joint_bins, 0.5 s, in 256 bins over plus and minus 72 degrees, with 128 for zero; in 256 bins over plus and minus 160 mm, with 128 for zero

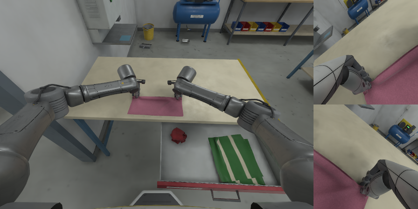R joints 51 31 -60 80 38 -71 58, 728 -137 844, -21 0 -98, 98 -1 -21, 0, tips 17 40 135, 26 54 136, 7 56 136, -11 52 131. L joints 60 35 -74 79 48 -61 60, 740 132 845, -21 1 -98, -98 8 21, 0, tips 17 -41 135, 25 -55 136, 7 -56 135, -11 -51 131. Torso joints 788. Base. Head 0 50. Camera 135 0 1482, 63 0 -77, 0 -100 0

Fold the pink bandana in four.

128 128 128 127 128 128 128 0 128 128 128 128 128 128 128 128 128 128 128 128 128 128 128 127 128 128 127 0 128 128 128 128 128 128 128 128 128 128 128 128 128 128 128 128 128 128
